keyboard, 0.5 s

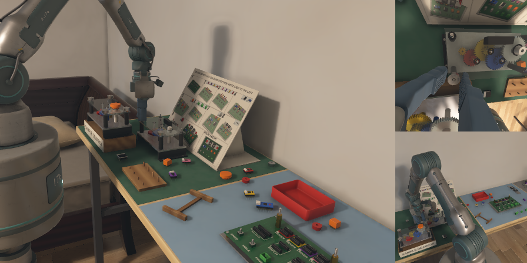R -191 460 1372, 2 99 -13, 22 -14 -97, 30. Base. Camera 1363, 2 35 94, 100 -5 0

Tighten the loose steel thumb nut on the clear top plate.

> d4 r1 w3 q21
